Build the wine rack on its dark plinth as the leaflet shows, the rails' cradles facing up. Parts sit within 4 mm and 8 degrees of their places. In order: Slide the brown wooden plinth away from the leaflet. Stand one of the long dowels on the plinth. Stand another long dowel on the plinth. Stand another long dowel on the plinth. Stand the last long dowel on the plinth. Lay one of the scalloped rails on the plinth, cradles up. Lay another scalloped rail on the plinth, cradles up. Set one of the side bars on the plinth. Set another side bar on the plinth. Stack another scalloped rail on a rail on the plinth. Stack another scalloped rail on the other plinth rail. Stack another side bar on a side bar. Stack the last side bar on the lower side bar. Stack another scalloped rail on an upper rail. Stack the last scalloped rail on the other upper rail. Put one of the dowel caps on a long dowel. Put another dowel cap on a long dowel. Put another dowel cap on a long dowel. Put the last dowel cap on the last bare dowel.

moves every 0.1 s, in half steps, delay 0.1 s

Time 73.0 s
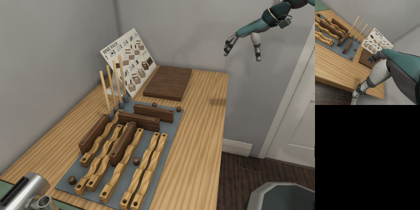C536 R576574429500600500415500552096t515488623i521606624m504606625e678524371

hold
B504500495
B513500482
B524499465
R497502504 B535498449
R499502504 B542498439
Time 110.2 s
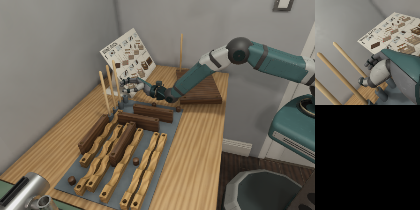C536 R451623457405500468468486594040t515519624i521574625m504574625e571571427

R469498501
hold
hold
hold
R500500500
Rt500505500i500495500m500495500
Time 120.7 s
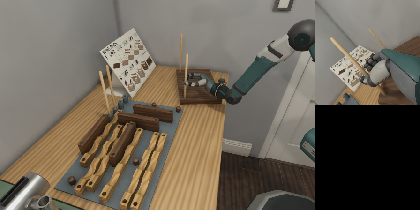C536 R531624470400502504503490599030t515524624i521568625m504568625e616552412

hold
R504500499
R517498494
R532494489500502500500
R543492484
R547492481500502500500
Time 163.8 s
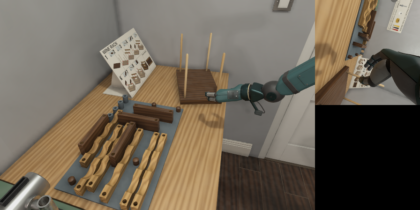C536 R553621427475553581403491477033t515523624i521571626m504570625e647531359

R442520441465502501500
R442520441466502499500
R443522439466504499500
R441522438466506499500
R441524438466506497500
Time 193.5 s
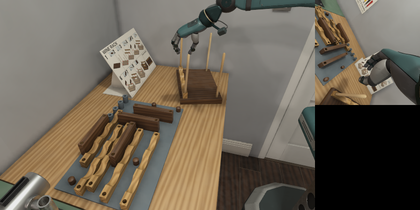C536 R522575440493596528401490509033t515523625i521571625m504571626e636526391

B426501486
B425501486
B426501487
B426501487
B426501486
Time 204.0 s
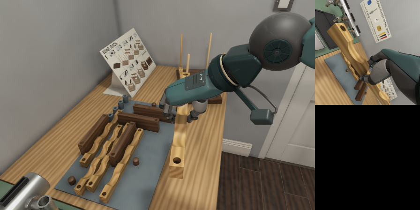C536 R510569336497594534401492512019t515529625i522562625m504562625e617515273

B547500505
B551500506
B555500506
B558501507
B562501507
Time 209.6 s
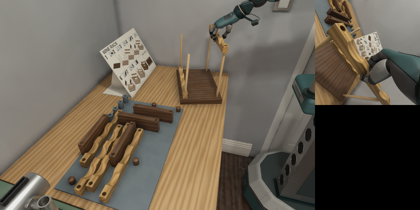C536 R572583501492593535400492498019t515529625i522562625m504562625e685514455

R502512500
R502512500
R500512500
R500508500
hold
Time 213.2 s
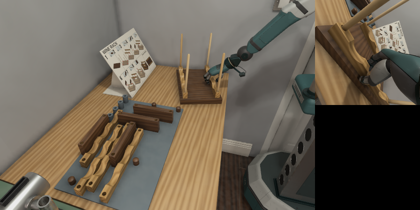C536 R572645501493593535400493498031t514523625i522568625m504569625e660531465

Rt500500499
Rt500502500
R500496500i499500500
R500478500
R502454500
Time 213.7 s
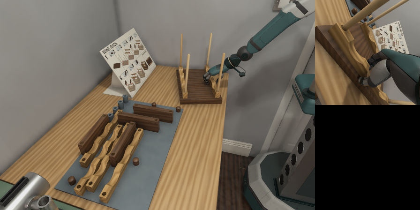C536 R572645501493593535400493498037t515521624i521572625m504572625e660531465

R502430500
R500412500
R500400500
R500394500
R500390502
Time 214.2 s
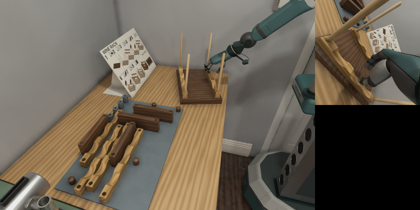C536 R573625501492593535400493498036t515521625i521572625m504572625e670523461

R500390502
R500392500
R500392500
R500392500
R500396502
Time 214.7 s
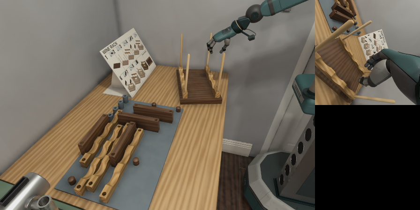C536 R572595501492593535400493498036t515521625i521572625m504572625e682516456

R500412502
R502434500
R502464500
R500488500
hold
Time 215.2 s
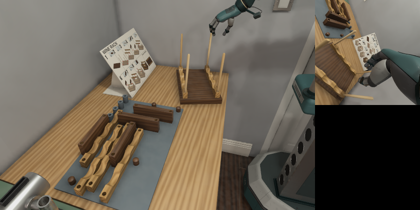C536 R573575501493593535400493498036t515521625i521572625m504572625e687514454

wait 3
R500500502
hold
R502500500
hold
hold
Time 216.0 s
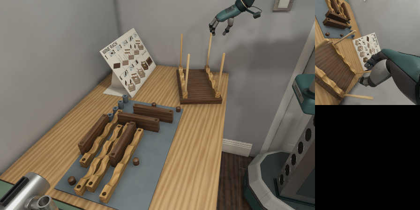C536 R573575501493593535400493498036t515521625i521572625m504572625e687514455

hold
R510500500494508501500t500496500i500504500m500504500
R520498499485516504500
R531498499481522505500
R535498499477526505500
R536498499477528505500
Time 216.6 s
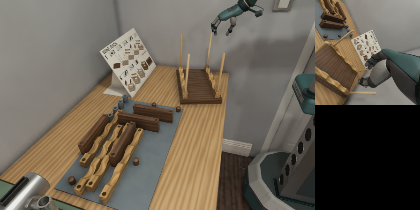C536 R576575501494596527401491509043t515518624i521576625m504576625e690513454

R536496499477528505500
R536498499477528505500
R535498499477528505500
R536498499477530505500
R536498499479530505500
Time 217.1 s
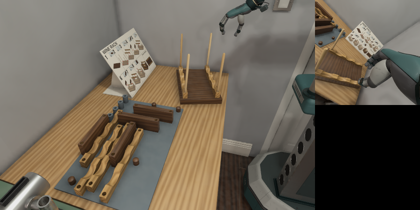C536 R587574499493600506409492540044t515517624i521576625m504576625e698511451

R536498499479528505500
R537500497479530505500
R536500499479530505500
R536498499481528505500
R531500499483524504500
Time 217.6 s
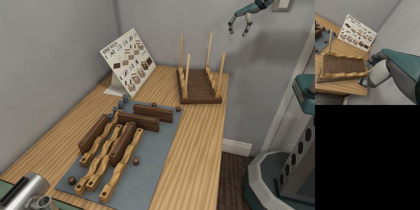C536 R596574498488599490422497563044t515517624i521576625m504576625e704509448

R522500499487518504500
R512500502494510501500
hold
hold
R502500500500500500500
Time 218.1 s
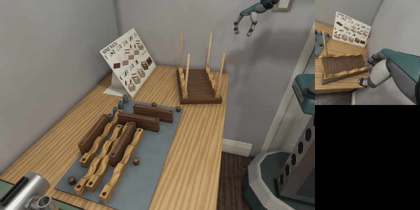C536 R600574498484597482432502573044t515517624i521576625m504576625e708509447

hold
hold
B497500494
B492500484
B485500472
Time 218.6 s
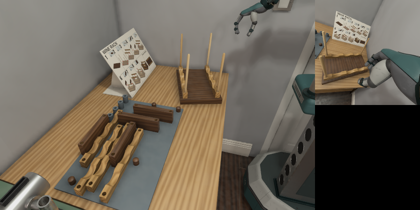C536 R601574498483597482432502573044t515517624i521576625m504576625e708509446

B479501461
R500500500 B474501450
B470502443
B466502435
R502498500 B462502430
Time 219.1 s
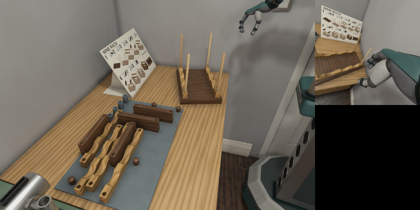C536 R609574503481597485445502583044t515517624i521576625m504576625e706509435

B460503425
B459503422
B458503422
B459503424
B460503426
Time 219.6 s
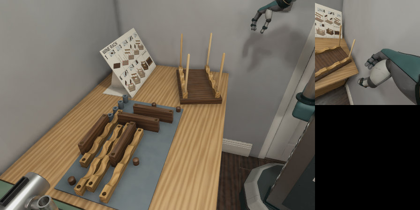C536 R626574509477597492473502596044t515517624i521576625m504576625e697509412

B463503431
B466502437
B470502446
B475502454
R500500502 B481501464
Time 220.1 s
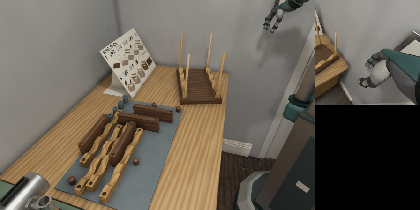C536 R639574510476597497495502600044t515517624i521576625m504576625e688509401

B487501476
B492501486
R500500500 B496501497
B494501509
B487500521
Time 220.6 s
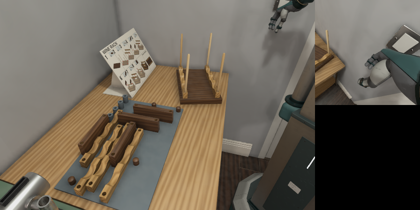C536 R643574509476597499503502600044t515517624i521576625m504576625e683509397

R496500497 B478500533
B471499545
R498500498 B465499555
B460498564
B455497571
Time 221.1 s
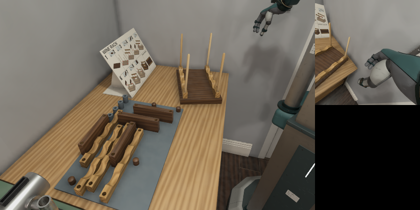C536 R617574498476597496490502600044t515517624i521576625m504576625e671509391

R498498498 B451497577
B449496579
B448496582
B447496580
B448496578
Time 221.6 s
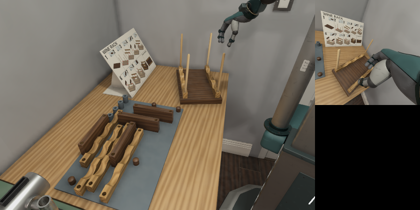C536 R561574458478597489461502592044t515517624i521576625m504576625e643509371

B451496575
B455496568
B460497560
R502500500 B465497550
B472498541
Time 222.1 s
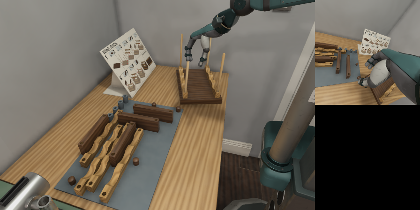C536 R528574417482597484440502580044t515517624i521576625m504576625e630509355

B479498530
R502500502 B486499518
R502500502 B494499508
R502500502 B505499508
B517499518
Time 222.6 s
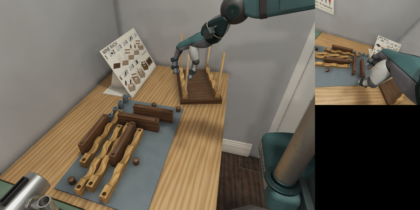C536 R517574397483597483432502573044t515517624i521576625m504576625e624509345

B529500534
R498500500 B540501551
B549502562
B556503569
B561504574
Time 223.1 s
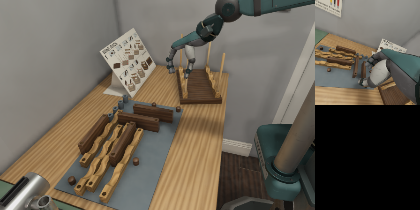C536 R513574399486597480423502564044t515517624i521576625m504576625e626509362

B564504577
B564504576
B562504574
B556504568
B549503559
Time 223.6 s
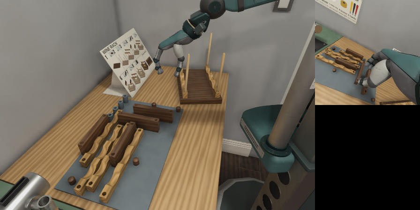C536 R504574400492597477409502541044t515517624i521576625m504576625e623509394

B539503546
B528502533
B516501517
R502500500
hold
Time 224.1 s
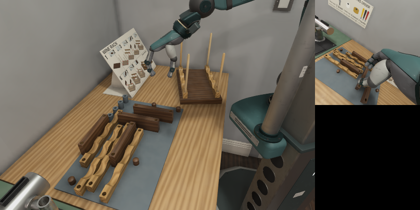C536 R499574398495597476403502526044t515517624i521576625m504576625e617509411

hold
hold
R477516503
R453534501
R433548504500502500500
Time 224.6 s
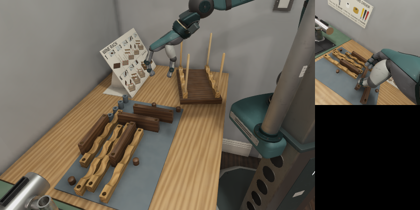C536 R496576399495597476404502526044t515517624i521576625m504576625e612510411

R424554505
R420558504
R419560504500502502500
R419558504
R420558504500502502500
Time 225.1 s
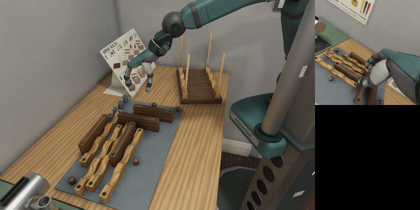C536 R477590399496597476404502528044t515517624i521576625m504576625e593514410

R420558506
R418558506500502502500
R419558504
R419558504500502502500
R418558506
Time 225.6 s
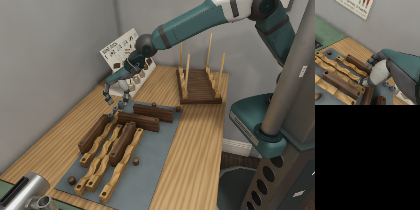C536 R453608400496597476404503529044t515517624i521576625m504576625e566531410

R418558506500502502500
R420558506
R422556504
R435546504
R451532505500502502500
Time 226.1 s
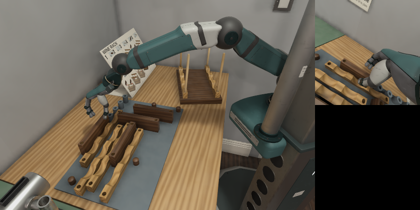C536 R432623401496597476405503530044t515517624i521576625m504576625e548554410

R473516502
hold
hold
hold
R500522502
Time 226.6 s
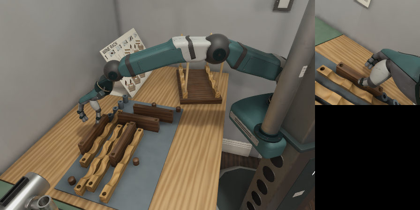C536 R427626401495597476405503530044t515517624i521576625m504576625e545560410

R500542500
R500550500
R500546500
R500542500
R500538500
